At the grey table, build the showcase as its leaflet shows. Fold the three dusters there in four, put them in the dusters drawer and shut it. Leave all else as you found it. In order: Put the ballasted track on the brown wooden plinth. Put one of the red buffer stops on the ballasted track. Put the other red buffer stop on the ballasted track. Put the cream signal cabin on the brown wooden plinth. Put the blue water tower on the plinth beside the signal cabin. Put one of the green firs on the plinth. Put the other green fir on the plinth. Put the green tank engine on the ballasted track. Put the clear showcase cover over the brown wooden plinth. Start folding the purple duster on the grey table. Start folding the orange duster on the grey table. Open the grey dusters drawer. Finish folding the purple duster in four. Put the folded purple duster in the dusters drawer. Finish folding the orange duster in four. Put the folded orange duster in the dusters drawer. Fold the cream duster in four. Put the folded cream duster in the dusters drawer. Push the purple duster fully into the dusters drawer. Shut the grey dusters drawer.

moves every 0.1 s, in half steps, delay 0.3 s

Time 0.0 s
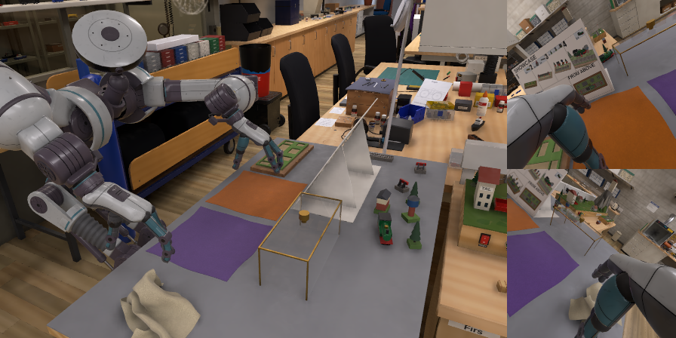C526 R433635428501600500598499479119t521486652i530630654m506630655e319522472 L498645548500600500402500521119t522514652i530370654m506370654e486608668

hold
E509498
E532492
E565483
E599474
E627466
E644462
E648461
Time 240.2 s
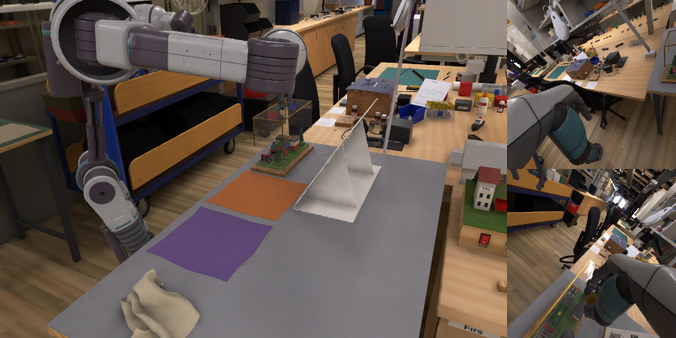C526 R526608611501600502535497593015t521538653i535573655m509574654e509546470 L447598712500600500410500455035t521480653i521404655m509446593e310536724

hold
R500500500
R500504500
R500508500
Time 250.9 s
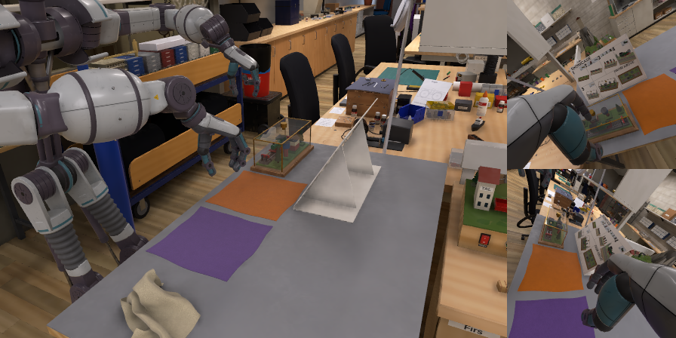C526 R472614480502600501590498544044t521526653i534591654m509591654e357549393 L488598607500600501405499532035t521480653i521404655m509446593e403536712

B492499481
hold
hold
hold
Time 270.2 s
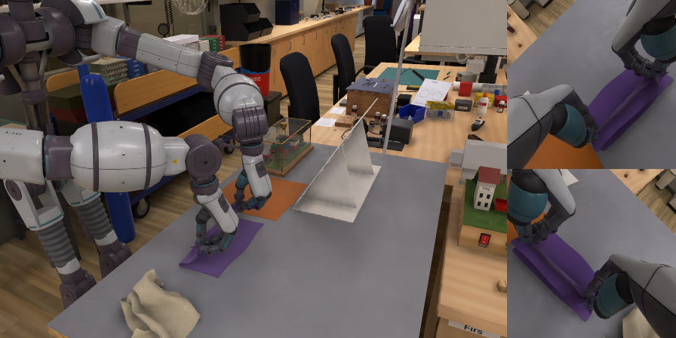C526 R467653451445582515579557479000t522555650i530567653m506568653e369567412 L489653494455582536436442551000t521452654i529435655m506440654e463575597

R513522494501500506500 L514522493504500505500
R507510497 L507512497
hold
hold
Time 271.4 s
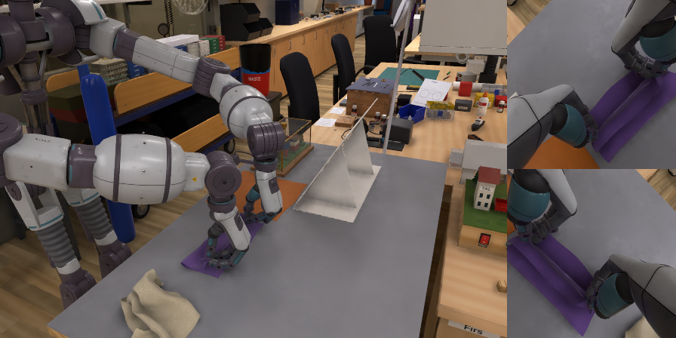C526 R471658448441579516576562480000t522555650i530567653m506568653e375570418 L493658491452579539439438549000t521452654i529435655m506440654e461577588

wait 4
R495498503 L495496503
R489494505 L489494505
R486492507 L488492508
R487492506 L488494508i500515494
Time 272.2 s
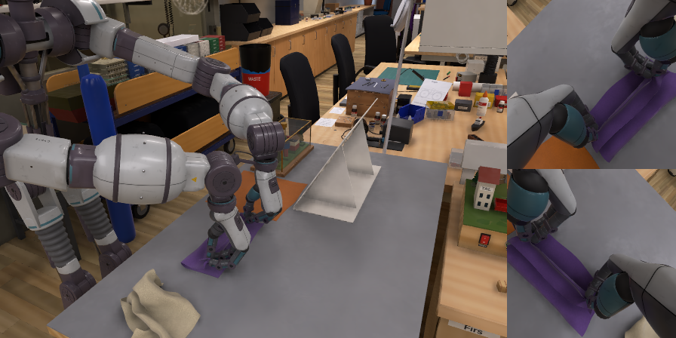C526 R471658448441579516576562480000t522555650i530567653m506568653e375570418 L493658491452579539439438549000t521452654i529435655m506440654e461577588

Rt501501499i499499499m500501500 L493496503t501489496i501507497m500499499
R498500501t500488502i500509501m499509501 Lt500504498i501493499m500487500
Rt500479503i500515502m499514502 Lt500515500i500484500m500482501
Rt500480503i500514502m500513501 Lt500517500i500482499m500485500
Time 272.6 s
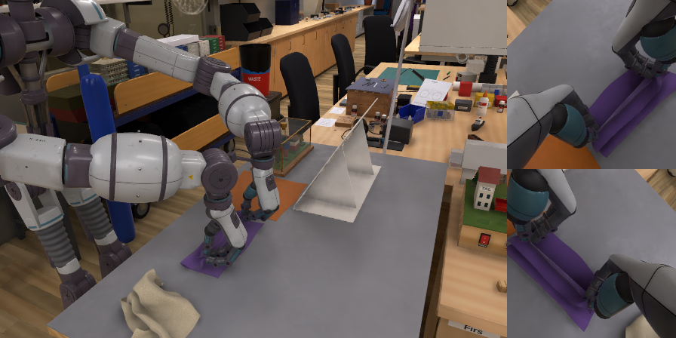C526 R468657450441579516576561480000t522555650i530567653m506568653e373570416 L491657493452579538439439549000t521451654i529435655m506440654e461577591

Lm500487500
Lt500505500i500495500m500493500
hold
L500498500
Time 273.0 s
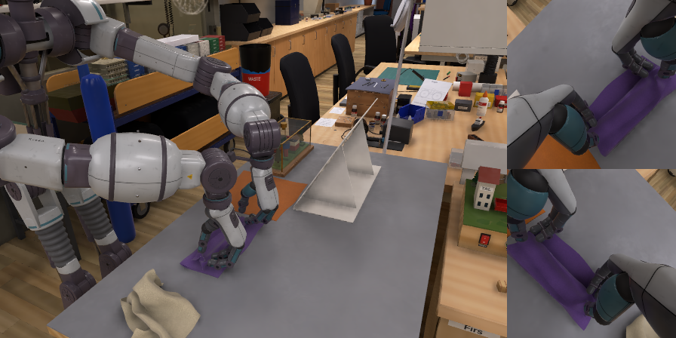C526 R468657450441579516576562480028t521534653i530582655m506583654e373570416 L491657493452579539439438549027t521466653i530418654m506421654e461577591

R502494499 L502492499
R504484498 L504484498
R505470497e504478494 L505472497
R505462497 L505464497
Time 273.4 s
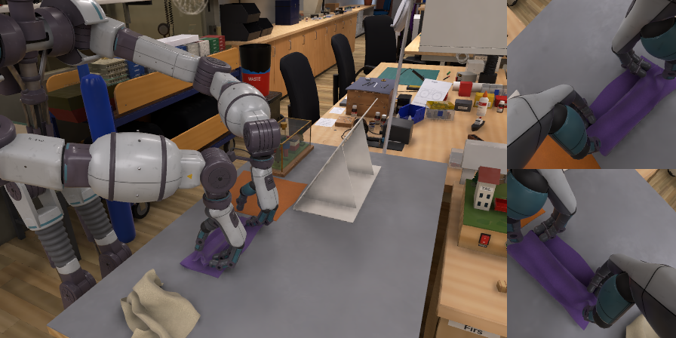C526 R468657450440579516576562480030t521533653i530583655m506583654e373570416 L491656493452579539439438549030t522468653i530417655m506417654e461577591

R505456497 L505456497e509474500
R505454497 L505452497e509472500
R505458496 L504458498e507476501
R501468497 L502470499
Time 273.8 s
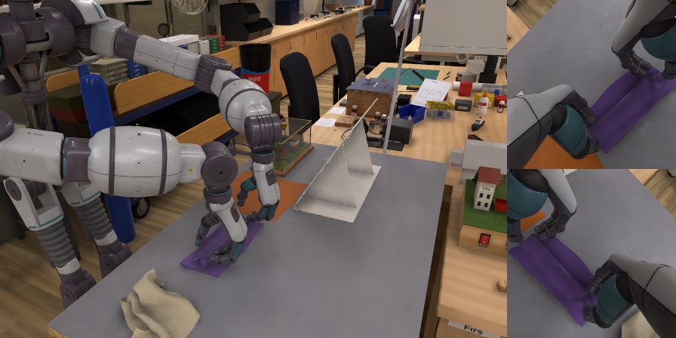C526 R469650449441579516576561480030t521532653i530583655m506583654e374565415 L492650492452579539439438549030t521468653i530417655m506417654e463573591

R500484500 L500484500
hold
hold
hold
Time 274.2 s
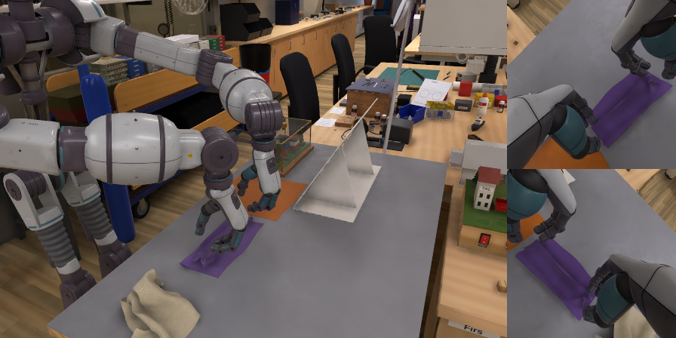C526 R470643449441579516576561480030t521532653i530583655m506583654e374562414 L492643492452579539439438549030t521468653i530417655m506417654e464570591

hold
hold
L500500500
R498498501
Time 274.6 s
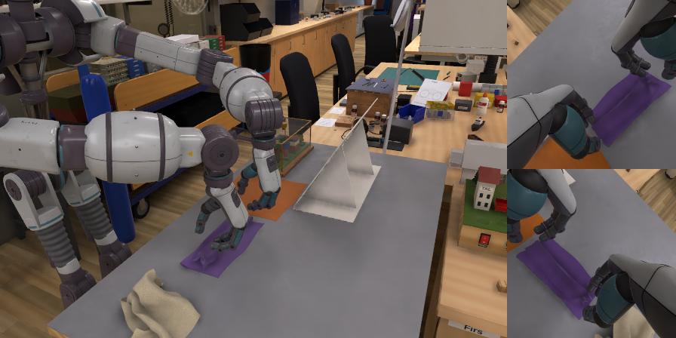C526 R470642449441579516576562480030t521532653i530583655m506583654e374562414 L492642492452579539439438549030t521468653i530417655m506417654e464570591

hold
hold
hold
R495506504t500501500 L495506503t500499500
R490510511 L488512503
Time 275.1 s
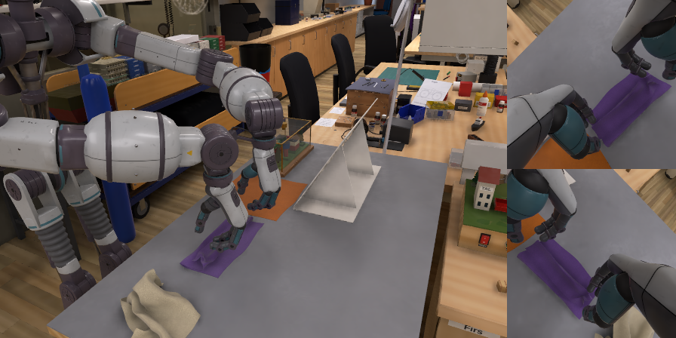C526 R470642449441579516576562480030t521532653i530583655m506583654e374562414 L492642492452579539439438549030t521468653i530417655m506417654e464570591

R484518519 L481518507
R480520523 L477522509
R475524527 L474526510
R475526527t500499500 L471530509
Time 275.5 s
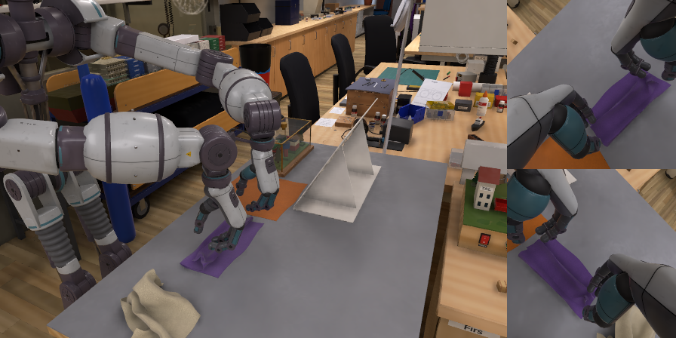C526 R468644451441579516576562480029t521533653i530583655m506583654e373563413 L490644493452579539439438549030t522467653i530417655m506417654e464571593

R477528526 L472530511
R478530524 L474532510
R479530521 L479532508
R485528516498500501500 L482530504
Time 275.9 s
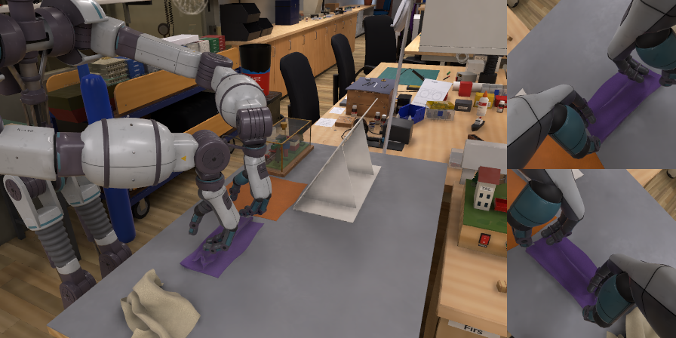C526 R463650457441579516577561480030t521533653i530583655m506583654e370566413 L484651495452579538439438550029t522467653i530417655m506417654e463575596

R492526511 L490526503
R496524506e507504505 L494522501
L498512501503500496500
hold
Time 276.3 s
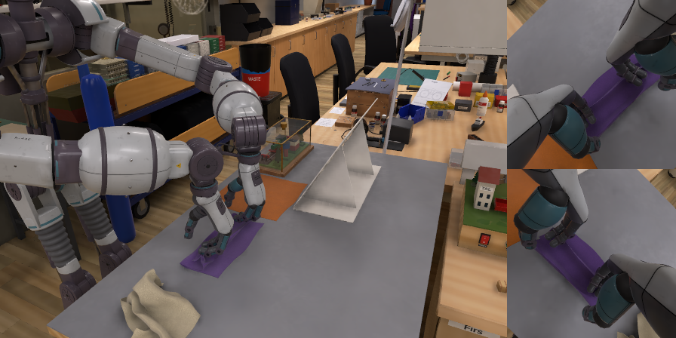C526 R460656460441579516577561480030t521532653i530583655m506583654e368570412 L481657496451579538439438550029t522467653i530417655m506417654e461578598

L500500500
R500500500
hold
R497498495 L502498504
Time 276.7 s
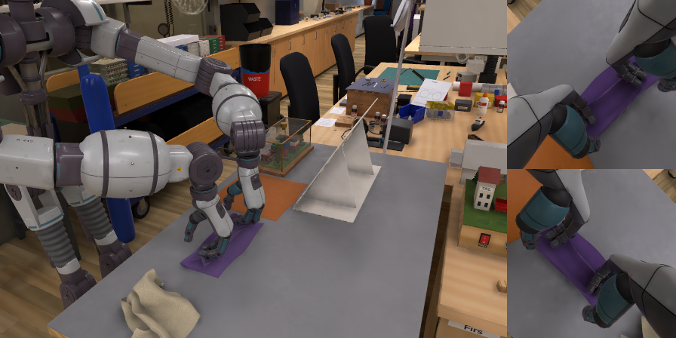C526 R460657460441580516577561480030t521532653i530583655m506583654e369569413 L481658496451579538439438549029t522467653i530417655m506417654e461579598

R496496491500500504500 L503496507
R495496489 L504496509
R494500492499500503500 L504500509501502497500
R493502490 L504502509
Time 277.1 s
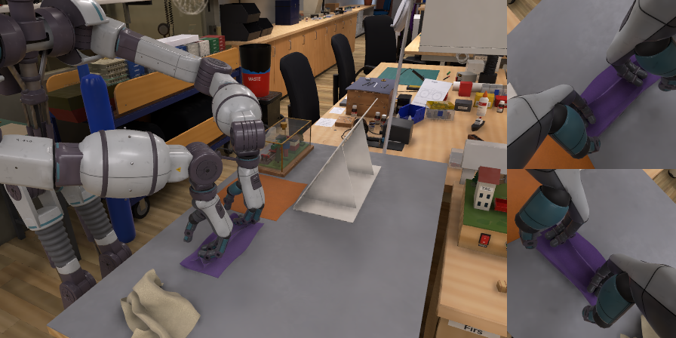C526 R459656459440579516576562480030t521532653i530583655m506583654e368569412 L481657497452579538438438549029t522467653i530417655m506417654e461579598

R493504490 L504504509
hold
L502502504
Le503492501
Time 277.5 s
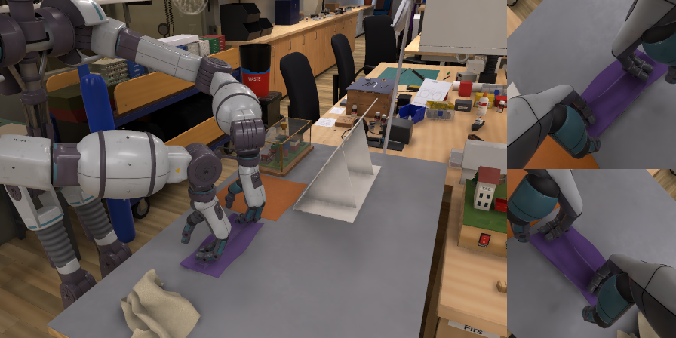C526 R458657457440578515576562480030t521532653i530583655m506583654e367569412 L482658499453579539438439549029t522467653i530417655m506417654e461579600

R500502500
hold
hold
hold
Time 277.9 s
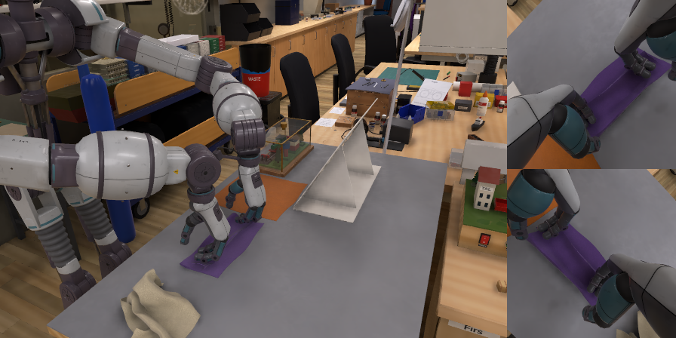C526 R458657457440578515576562480030t521532653i530583655m506583654e367569412 L482658499453579539438439549029t522467653i530417655m506417654e462578600

hold
Rm499500501
L500502500
hold
L498502501
hold
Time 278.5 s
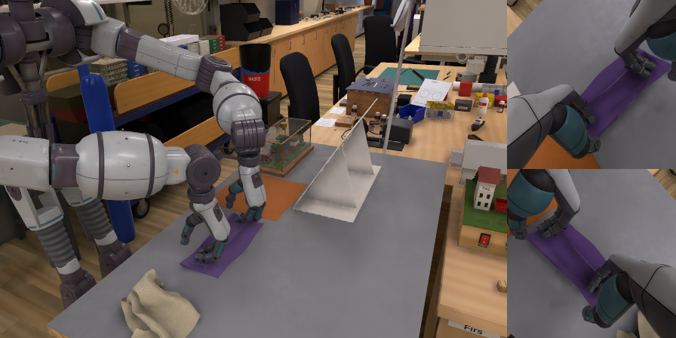C526 R458657457440578515576562480030t521532653i530583655m505583655e367569412 L482658499453579539438439549029t522467653i530417655m506417654e462578600

L498502501
hold
Rm501501500
L498502501
